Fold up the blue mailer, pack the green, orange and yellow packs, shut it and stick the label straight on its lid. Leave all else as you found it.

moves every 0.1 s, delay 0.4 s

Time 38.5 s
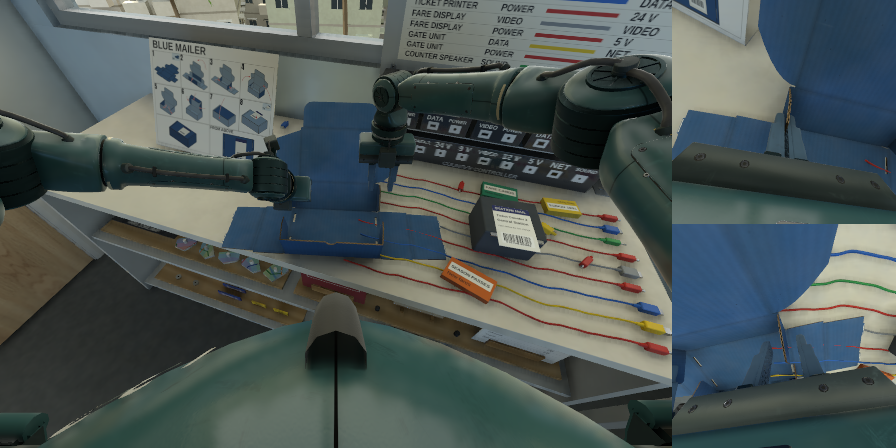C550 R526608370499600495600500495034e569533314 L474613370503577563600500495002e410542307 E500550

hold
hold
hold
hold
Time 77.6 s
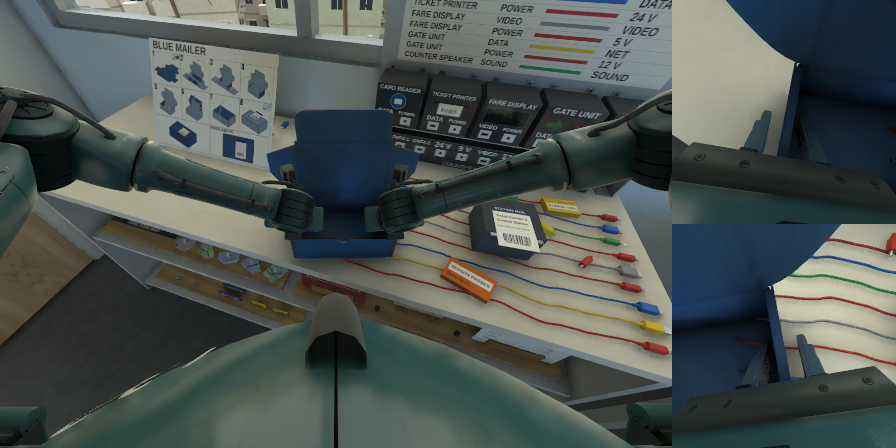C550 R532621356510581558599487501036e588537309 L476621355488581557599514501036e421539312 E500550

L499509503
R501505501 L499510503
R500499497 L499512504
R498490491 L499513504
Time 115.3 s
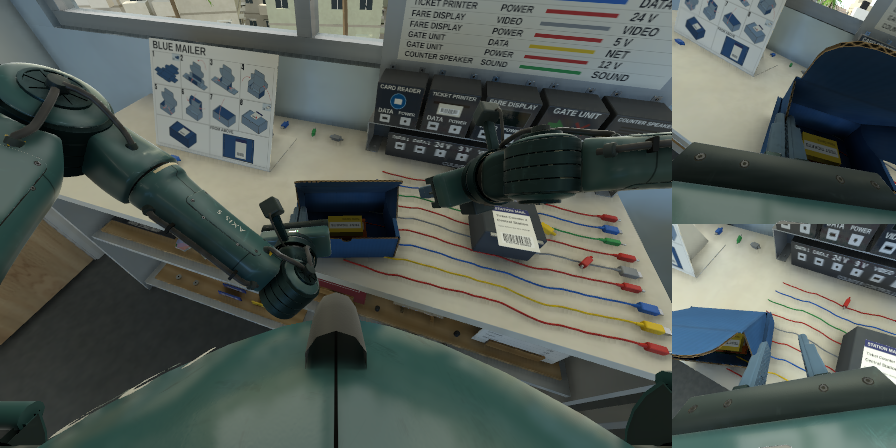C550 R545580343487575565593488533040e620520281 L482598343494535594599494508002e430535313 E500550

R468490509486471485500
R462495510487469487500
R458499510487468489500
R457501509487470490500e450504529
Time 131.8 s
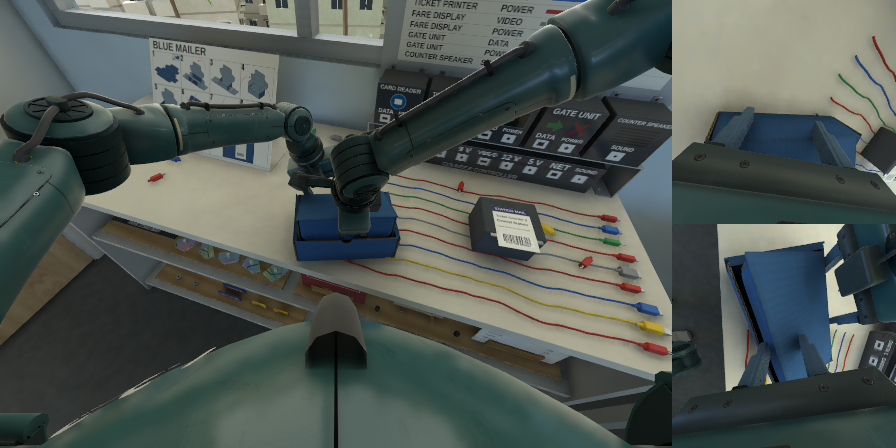C550 R506600339498591541497458591041e569508308 L498614370534594508594466502080e430542313 E500550

R500504498496500500500
R501507497492500500529 L499500500500500500460
R501509496490500500500 L495495502500500500460
R500509496491500500500 L488489504500500500460
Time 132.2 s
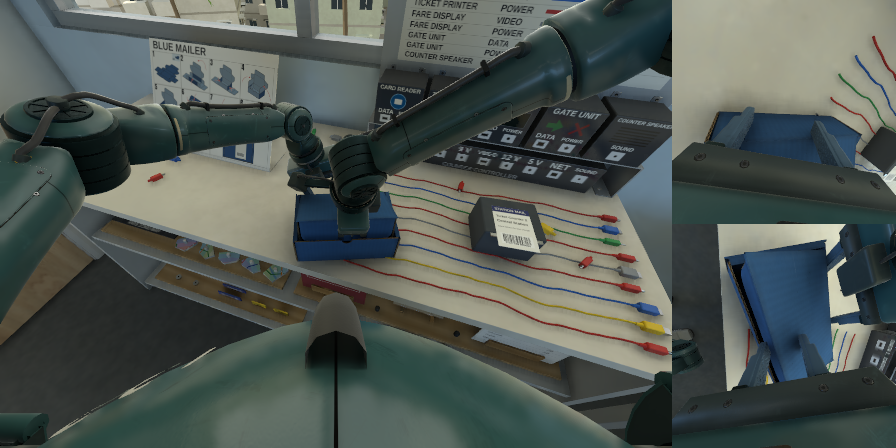C550 R506600339498591541497459591041e568508309 L498614370534594508594466502080e430542313 E500550

R500509495492500500500 L477480505500500500460e483485497
R500510493492500500500 L467474502500500501465
R500509493494500500500 L458468495501500503500
R500509492496500499500e498502501 L454467486501500505500
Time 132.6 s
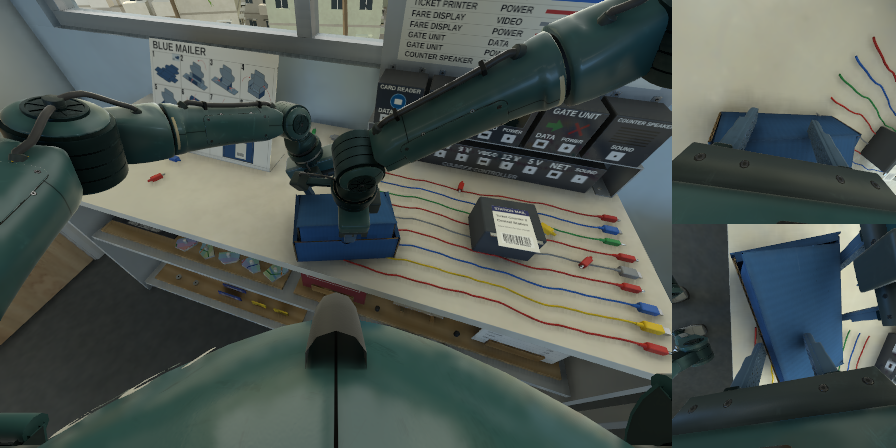C550 R506603338498595531496469595058e570511309 L497612370534594508594466502066e430542313 E500550

R500509494 L457471479501499508500
R500510497 L464479476501499510500
R500507499 L475488478501500509500
L484494483500500508500e491485492
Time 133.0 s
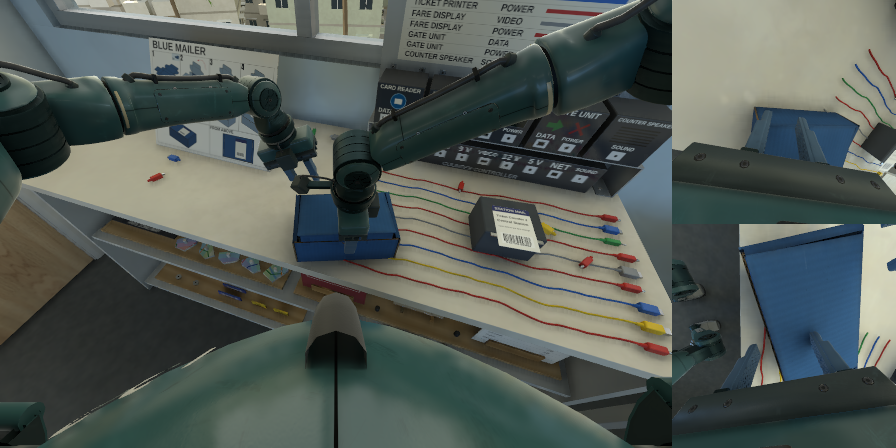C550 R506606335498598522496478598070e570514310 L482601369532594509595468502030e419534310 E500550

L492498491500499505500
hold
hold
hold
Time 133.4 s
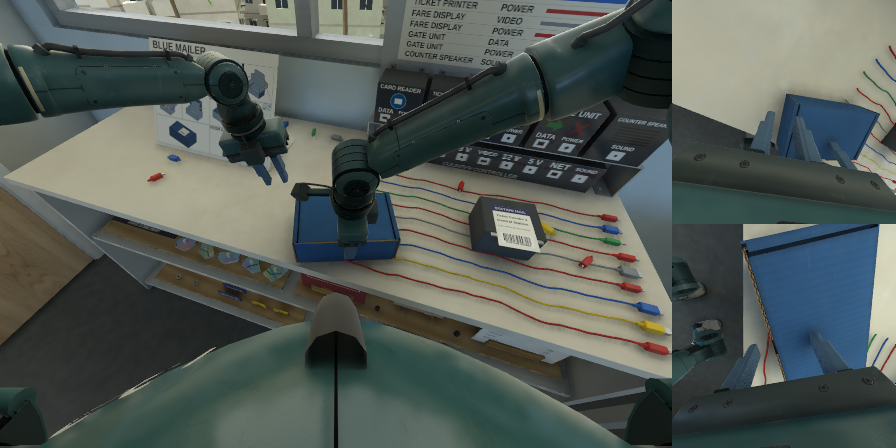C550 R506609334499598521496479598070e569515311 L469593359520597511598480502026e406525304 E500550

L500500500
R500496500e500495500 L500495500e500495500
R500488500e500488500 L500488500e500487500
R500480501e501480500 L500480500e500480500
R500474500e502476499 L500475500e500477500
R500474500e502476499 L500474500e500477500
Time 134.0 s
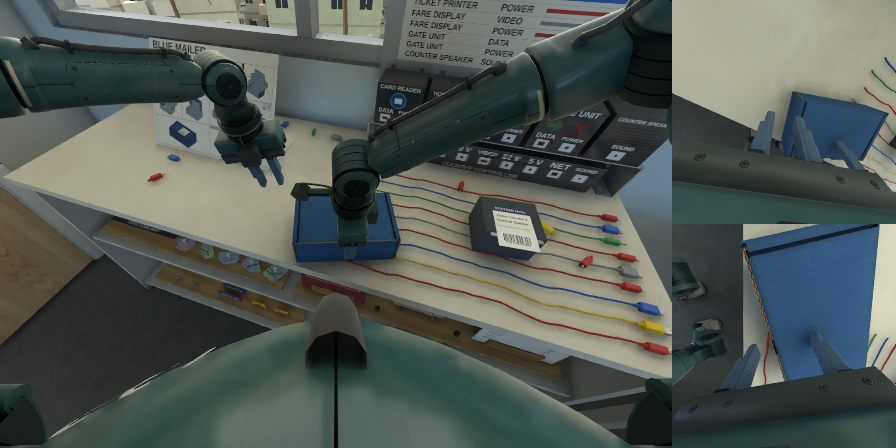C550 R506609334499598521496479598070e569515311 L468592358517598511598483503026e405522303 E500550

R500476500e501477499 L500476500e500478500
R500479500e500479500 L500479500e500479500
R500480500e500480500 L500480500e500480500
R500484500e500482501 L500483500e500482501
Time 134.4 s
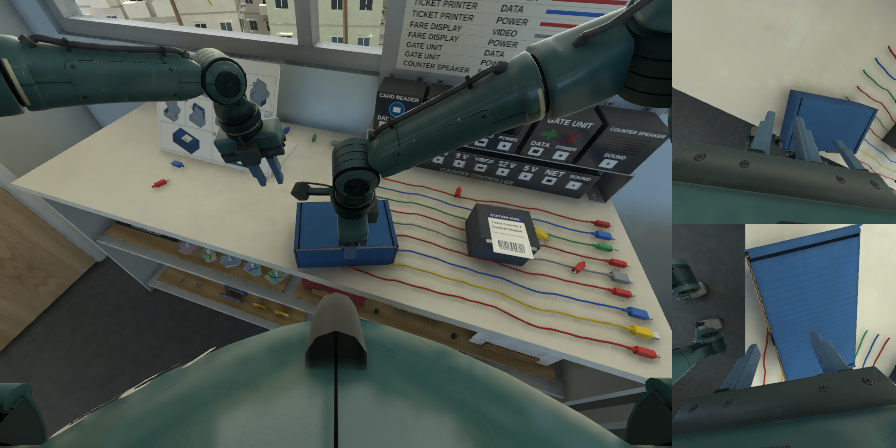C550 R506608334499598521496479598070e569515311 L468591358517598511598483503026e405522303 E500550

R500490500e499486501 L500490500e501486501
hold
hold
hold
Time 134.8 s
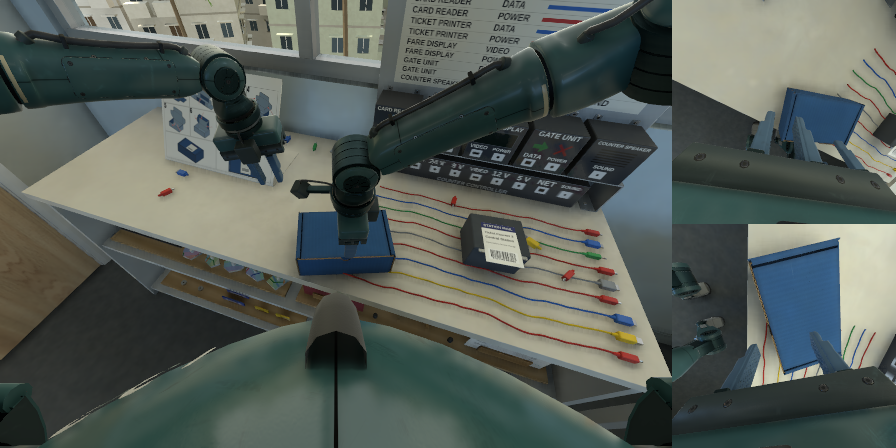C550 R506608334499598521496479598070e569514310 L468591358517598511598483503026e405521302 E500550

hold
R501499500501500500460 L500500500500500500474
R507501501503500501460 L500505499
R515502501505499502460 L500512499
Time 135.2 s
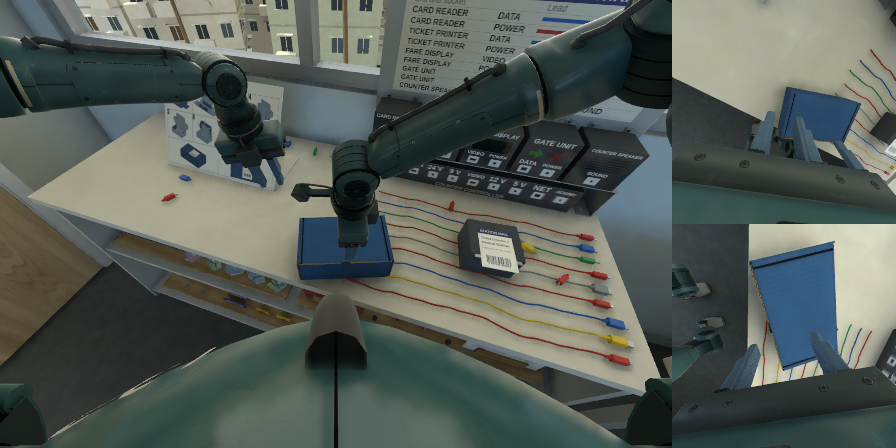C550 R506609334499598521496479598070e569515311 L468592358517598511598483503026e405522303 E500550

R528504502510498503466e534507495 L500522498
R540505502514498503500e553519491 L500529498
R551506502518498504500e569532482 L501533497
R557506503521497505500e579542468 L501532498
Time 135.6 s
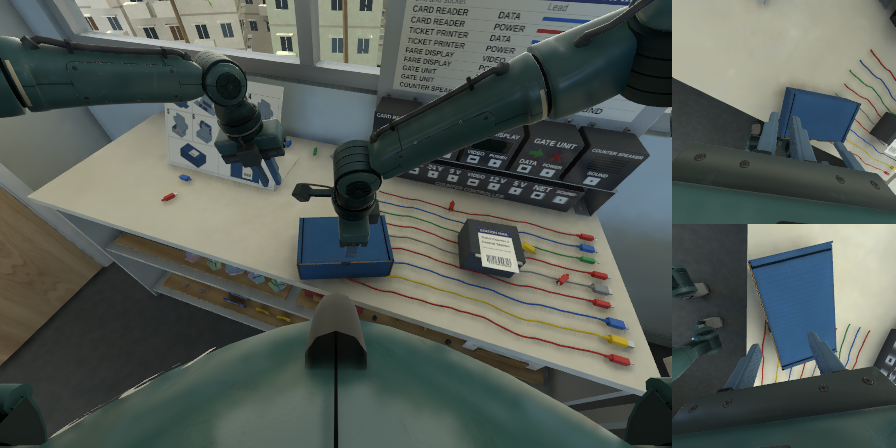C550 R508609334499597523496477597060e570515310 L468593358517598511598483503012e405522303 E500550

R559506503522497506500e583549451 L500525498
R560505503523497506500e577549434 L500516499e501507501
R561504502524497505500e565537425 L499507499
R560505500523497505500e551530418
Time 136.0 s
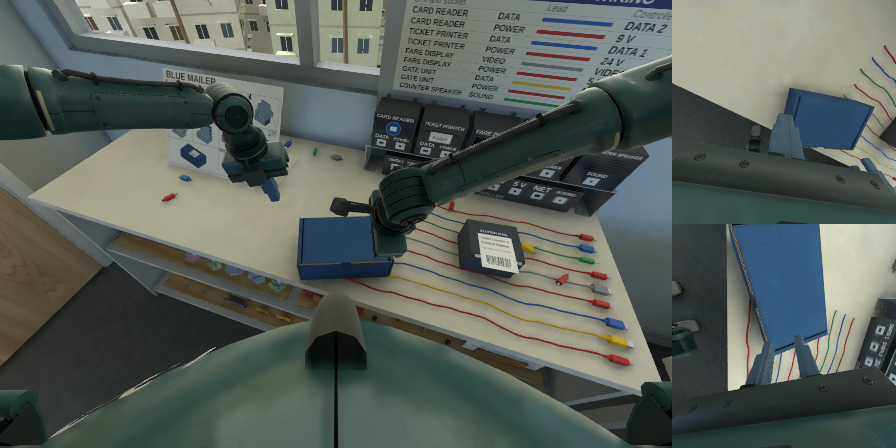C550 R524612335493591541495459591026e591522306 L468605357517598511598483503000e406527304 E500550

R552506495521498505500e536523424
R548506492519498504500e522514435 L500499501
R540507488517498503500e513506450
R535508483516498503500
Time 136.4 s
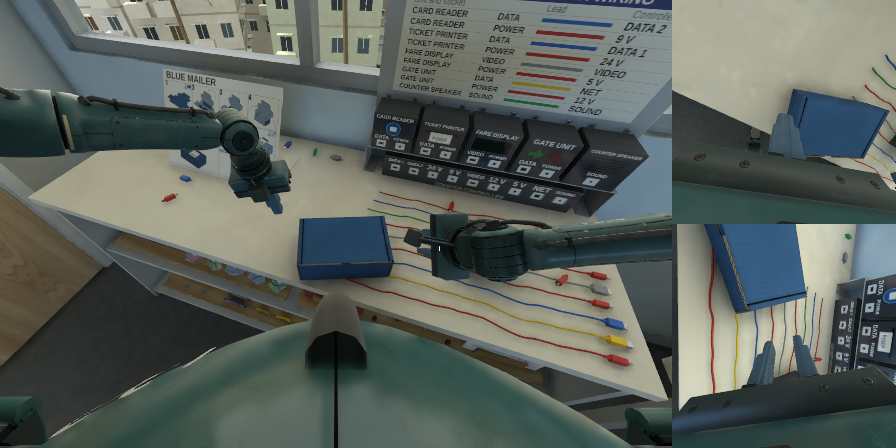C550 R549614337484572568496431572026e622541281 L468613357517598511598483503000e407531305 E500550

R530509480515498503500
R528510478515497503500
R527510475515497504500
R525510474514497504500
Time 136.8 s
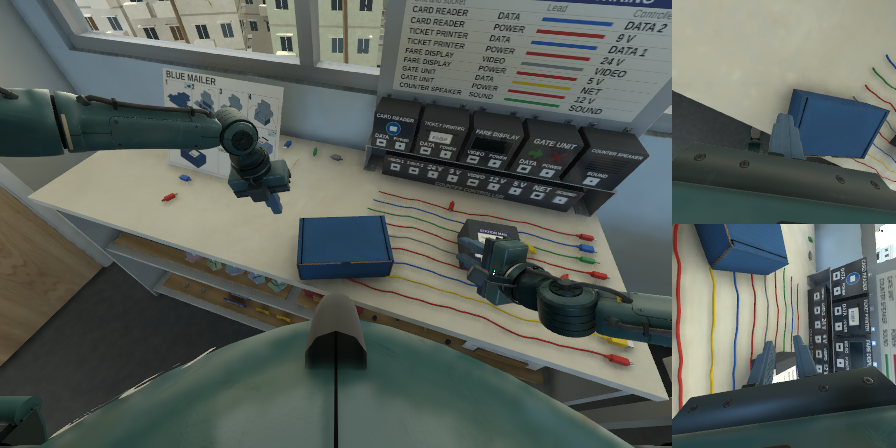C550 R570617334478550584500414551026e634547253 L468612357517598511598483503000e407531305 E500550

R518507480511498503500
R510504488507498502500
R504501495
R501500499501500501500
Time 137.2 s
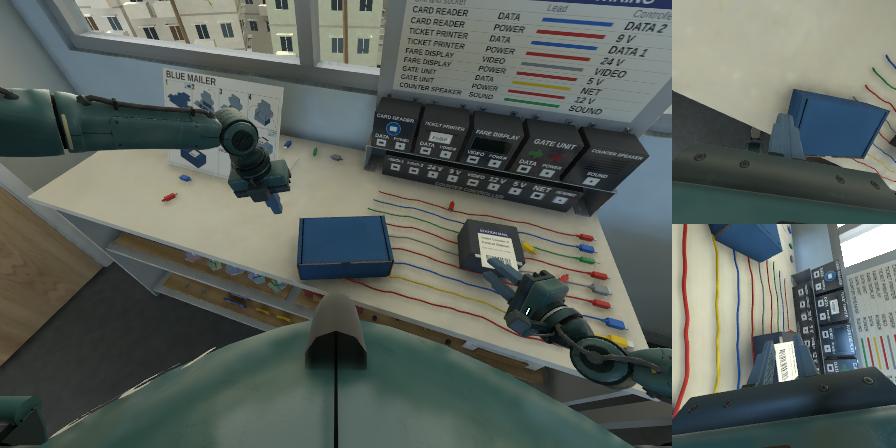C550 R583621324473529592502405531026e635547245 L468612357517598511598483503000e407531305 E500550

hold
hold
R501502504
R502503508
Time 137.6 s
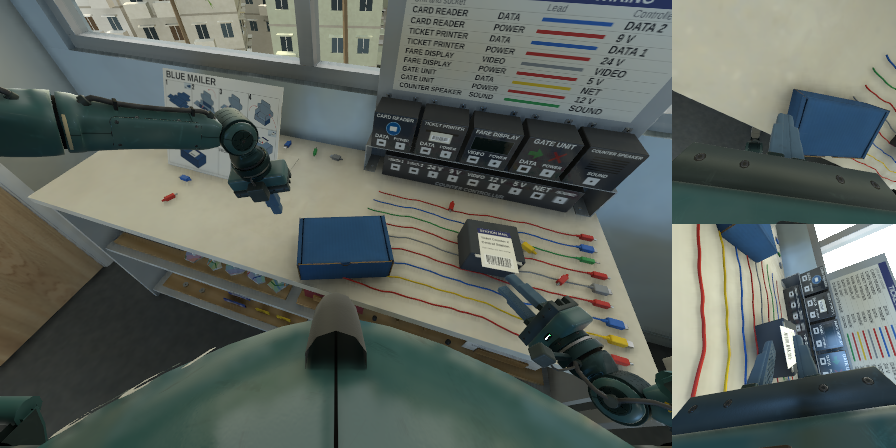C550 R588624318470518594505402521026e635548245 L468612357517598511598483503000e407531305 E500550

R503504514
R504505519
R505505521
R505503519
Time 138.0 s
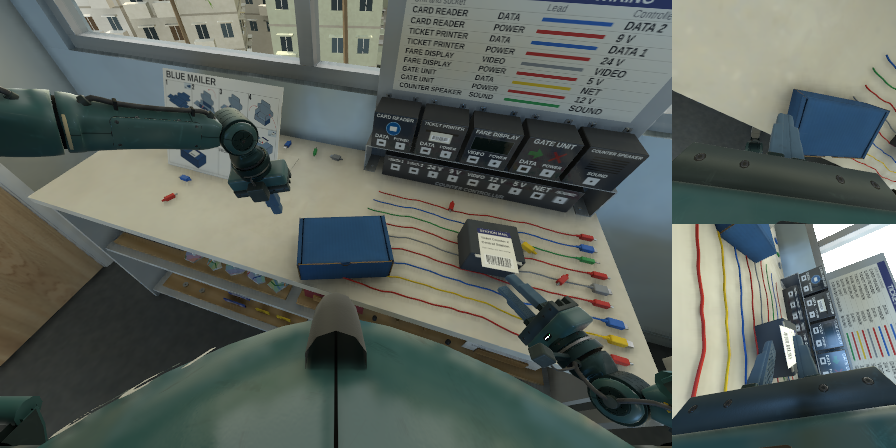C550 R588624319470518594505402520026e635549245 L468612357517598511598483503000e407531305 E500550

R503502515
R502501509
R501500504
R501500501500500499500
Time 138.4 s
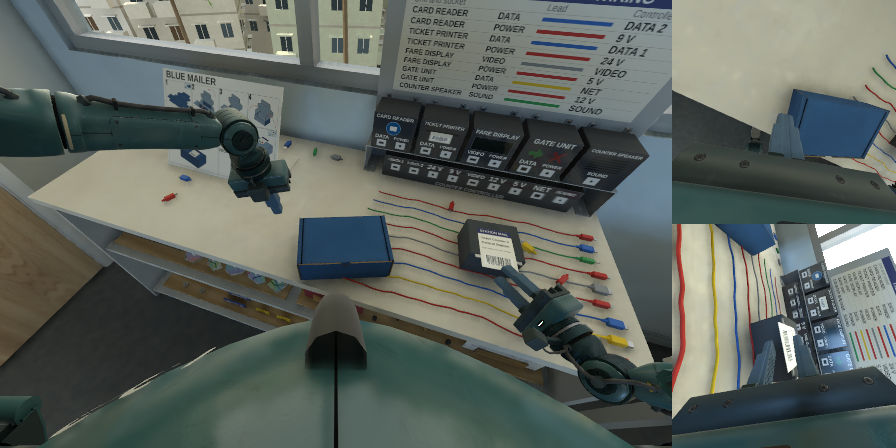C550 R590626326470518594506402520026e634551248 L468612357517598511598483503000e407531305 E500550

hold
R500500500500500500474
hold
hold
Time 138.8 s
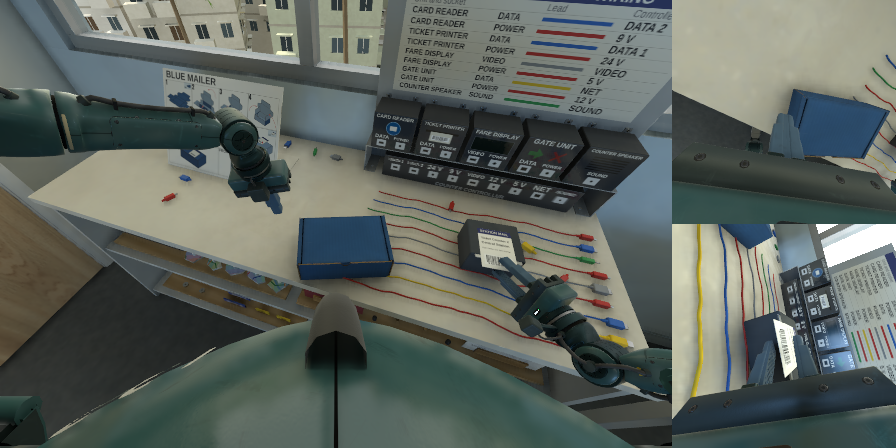C550 R591626330470518594506402520026e633552250 L468612357517598511598483503000e407531305 E500550

hold
hold
hold
hold
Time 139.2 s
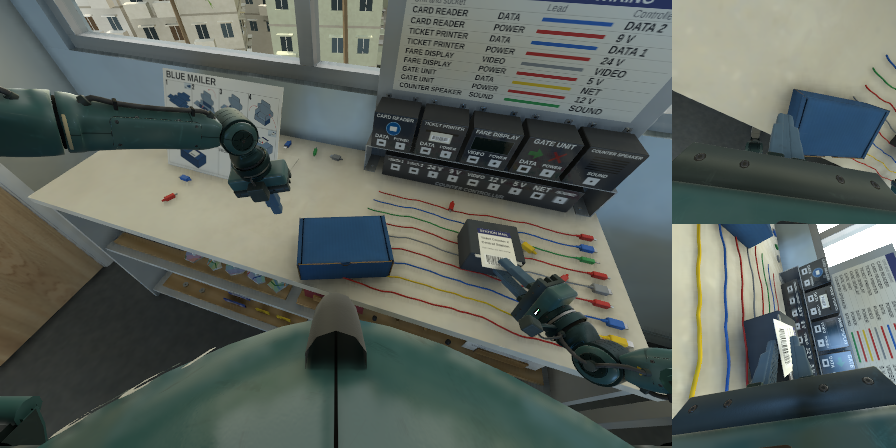C550 R591626330470518594505402520014e633552250 L468612357517598511598483503000e407531305 E500550

hold
hold
R500500499
R500497499
R499492497
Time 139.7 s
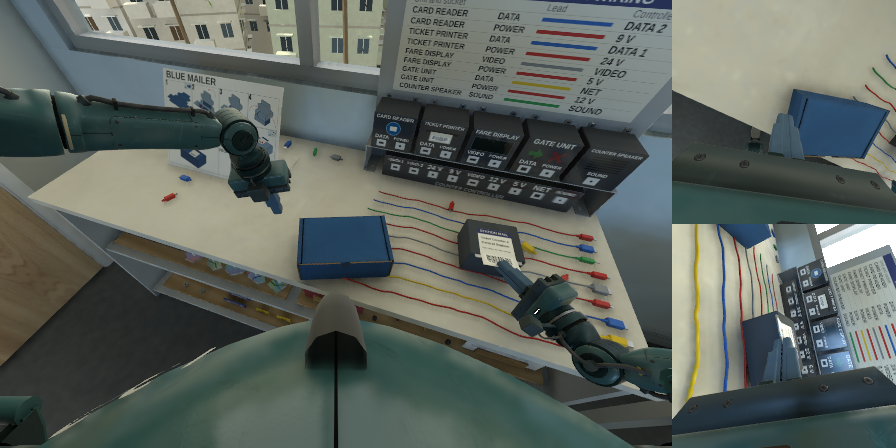C550 R591625331470517594505402519000e633552250 L468612357517598511598483503000e407531305 E500550

R498486494
R498480491
R498475490
R497476489
R497479489
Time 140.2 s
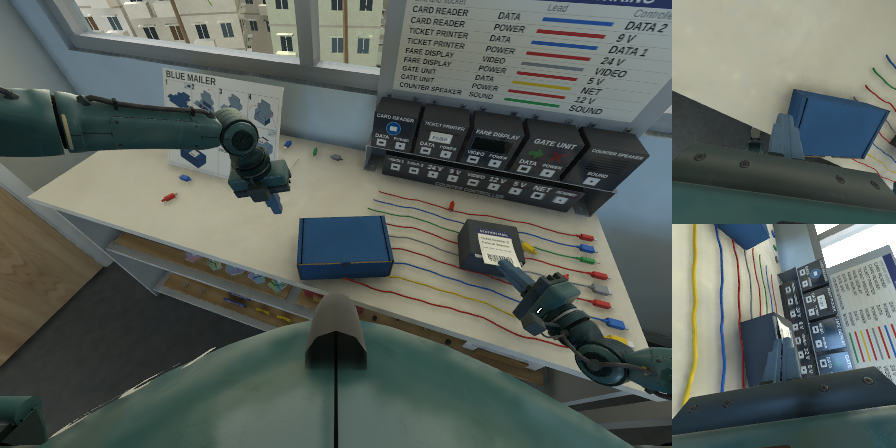C550 R591623330470518594505402520000e634551248 L468612357517598511598483503000e407531305 E500550

R498484492
R499489495
R499495497
hold
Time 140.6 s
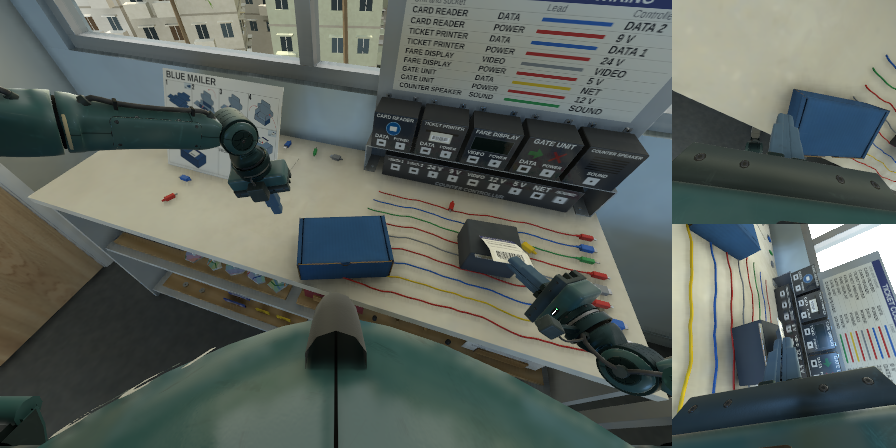C550 R590614325470518594505402520000e636544242 L468612357517598511598483503000e407531305 E500550

R500500500
hold
R499500501
R494500503
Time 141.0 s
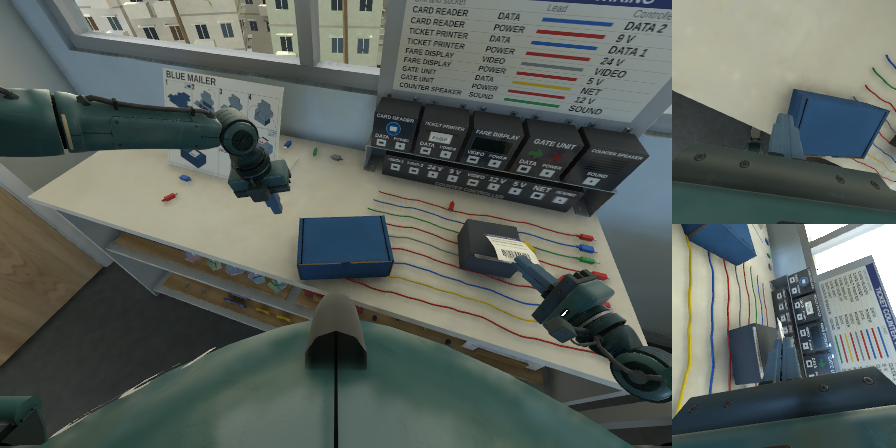C550 R589610323470518594505402520000e636540238 L468612357517598511598483503000e407531305 E500550

R486500506500499500500
R475500510500498500500
R465500514499496500500
R455499518499495500500
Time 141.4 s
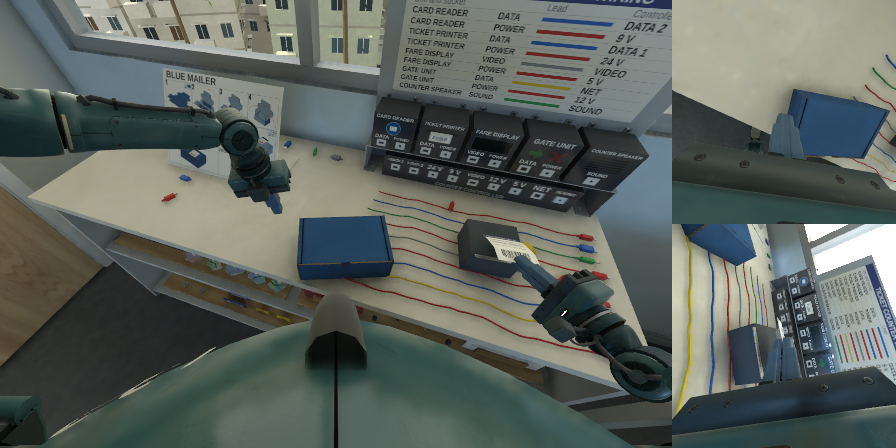C550 R589610323470518594505402520000e636540238 L468612357517598511598483503000e407531305 E500550

R449499521499495500500
R447499522500495500500e490524536
R446499522500494500500e487522540
R446499522499494500500
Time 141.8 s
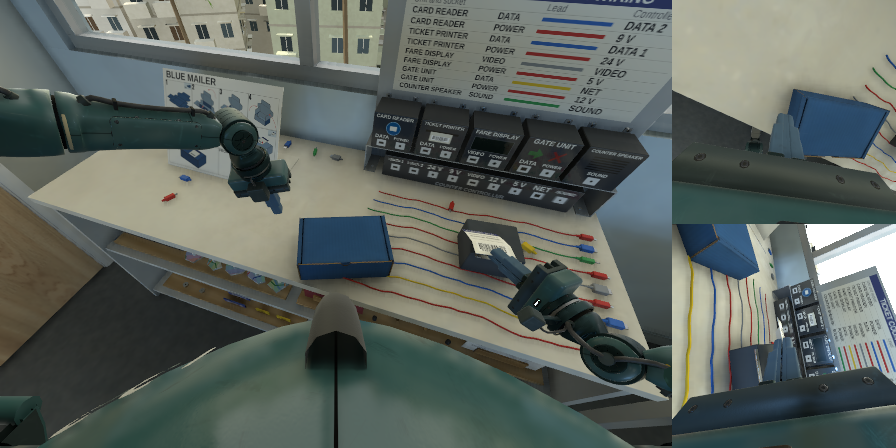C550 R577610328466518592504402521000e635544243 L468612357517598511598483503000e407531305 E500550

R446500521499494500500
R446501517499495500500
R445502514499495500500e473518540
R443502509499495500500
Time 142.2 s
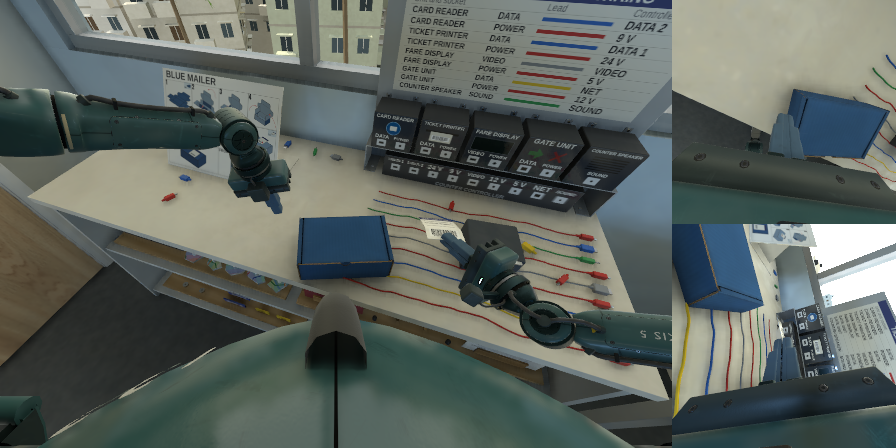C550 R554609337459519589503402522000e631554257 L468612357517598511598483503000e407531305 E500550

R444504505499495500500
R448507501499496500500
R455509499500496500500e469517523
R467513495e475514516
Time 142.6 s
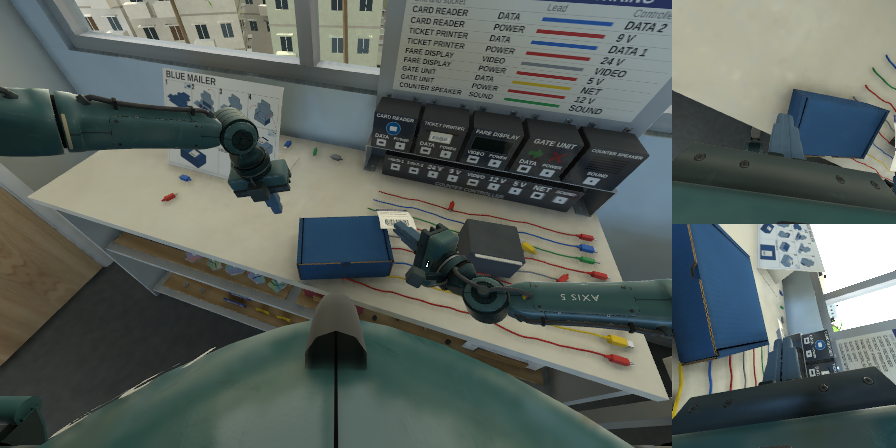C550 R530609345452520585501403523000e622563274 L468612357517598511598483503000e407531305 E500550

R478516493500498500500
R489518490
R497518489
R500515489
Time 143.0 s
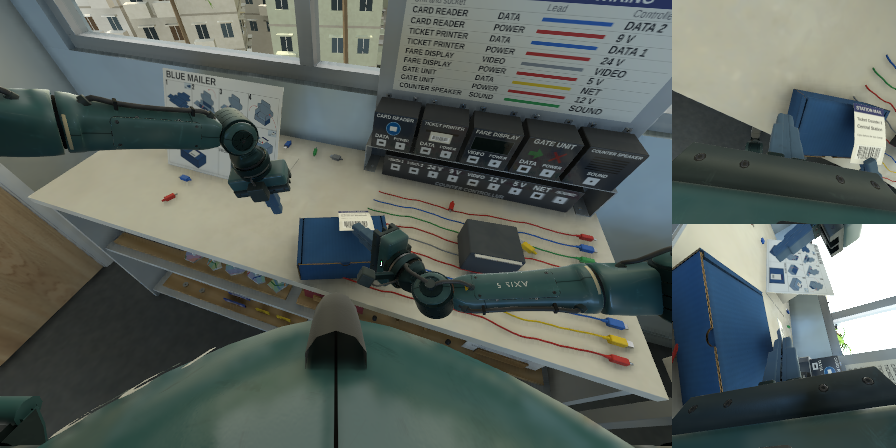C550 R509613345447520582499403524000e608571286 L468612357517598511598483503000e407531305 E500550

R500510491
R500507494
R501504496
R500502498
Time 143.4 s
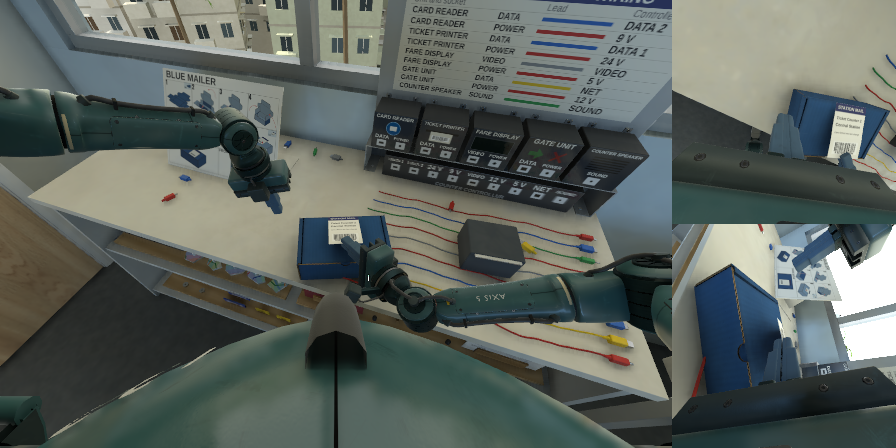C550 R505620341446520582499403524000e603577287 L468612357517598511598483503000e407531305 E500550

hold
hold
hold
L507501500500500501500
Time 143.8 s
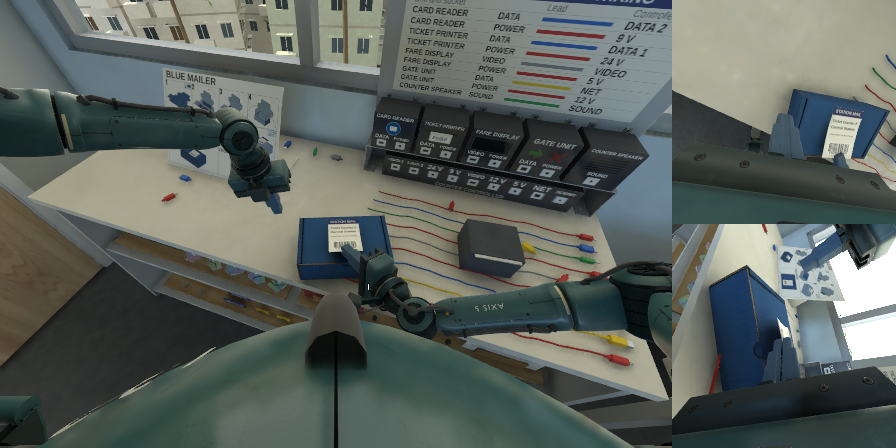C550 R505623338446520582499403524000e602579286 L468612357517598511598483503000e407531305 E500550

L516502501500500502500
L529504501500500504500
L540506501500500505500
L551507502500499506500e553502518
L556508502500499507500e562504516
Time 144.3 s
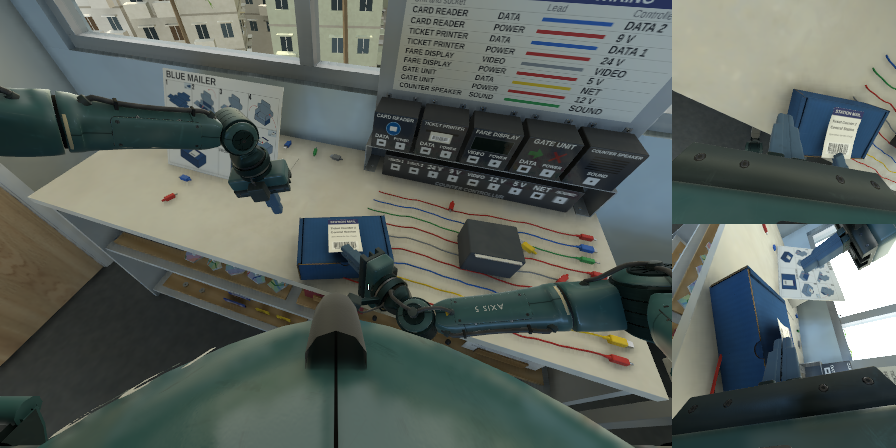C550 R505623338446520582499403524000e602579286 L468612357516598511599483503000e408531305 E500550

L553510502500499507500e561510511
L544513501500500506500e552514505
R500500500 L530516501500500504500e538513501
L519518500
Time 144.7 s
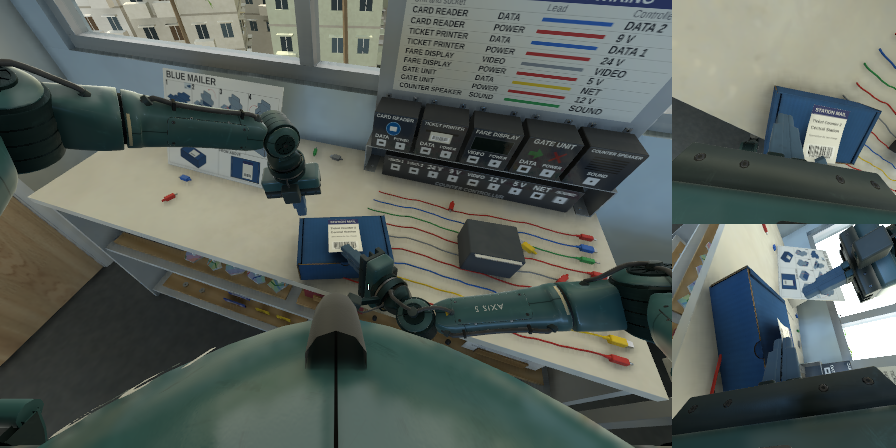C550 R505623339446520582499403524000e602579286 L484615357509599511599490504000e423532312 E500550

L509518500501500501500
L503517501501500500500
L500513500
L499508500
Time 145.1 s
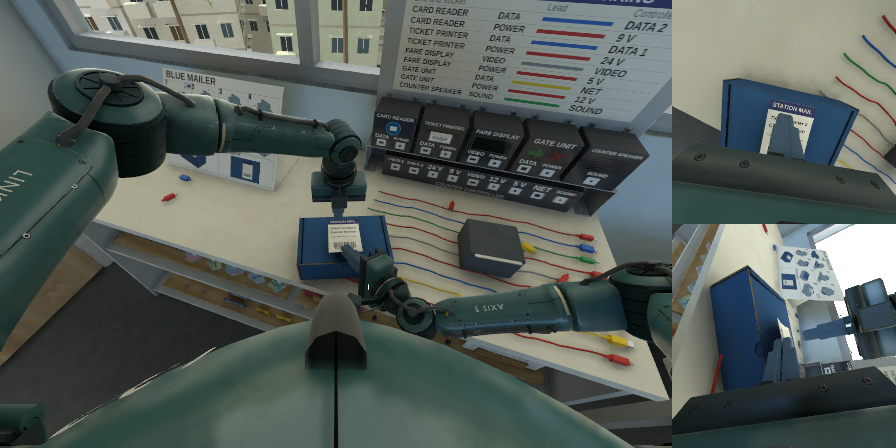C550 R505623338446520582499403524000e602579286 L503620358500600510600499504000e446537315 E500550

hold
hold
hold
R500500500500500500514
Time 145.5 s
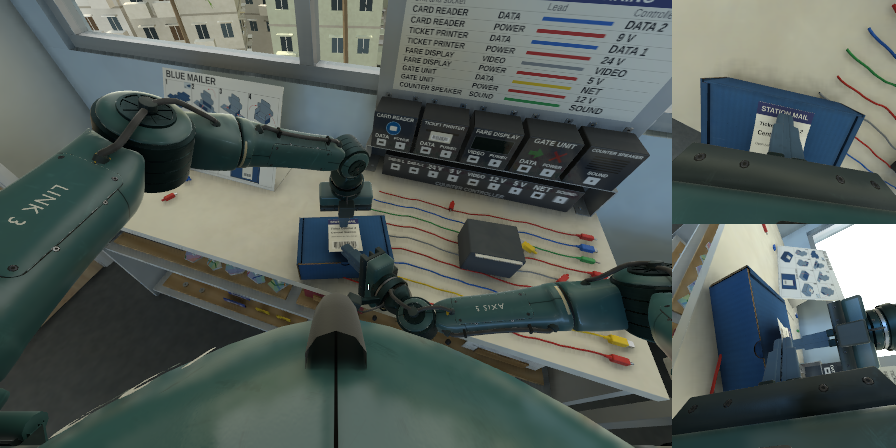C550 R505622339446520582499403524000e602579286 L505627358500599510600500505000e450542314 E500550

hold
hold
hold
hold
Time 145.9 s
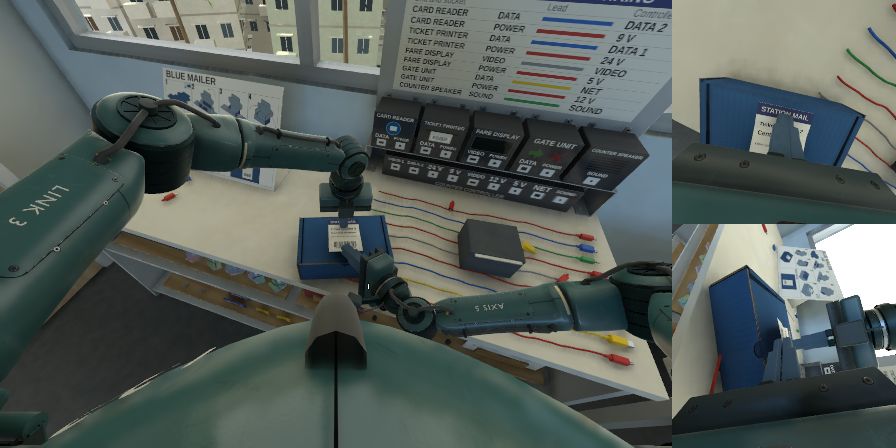C550 R505622339446520582499403524000e602579286 L505627359500599511600500505000e450542314 E500550

hold
R501500499
R502500497
R503500495
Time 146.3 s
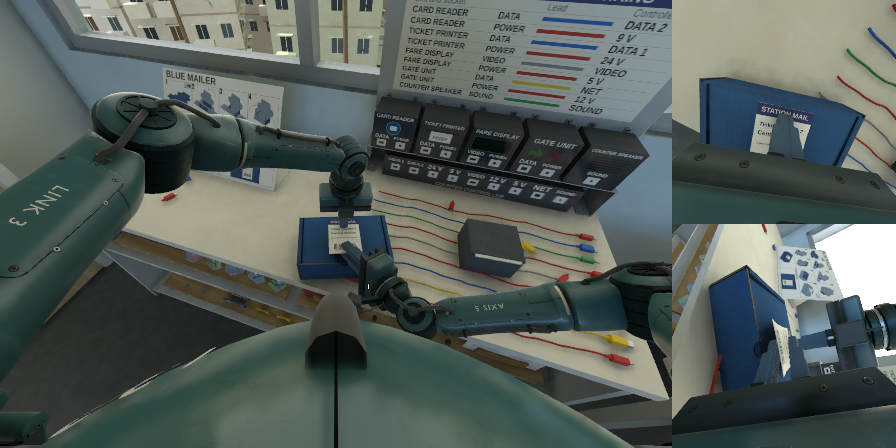C550 R505622339446520582499403524014e602579286 L505627359500599511600500505000e450542314 E500550

R505498491499500500500
R510497488
R518495488498501500500e516490491
R528493492496503500526e522484489 L499503500
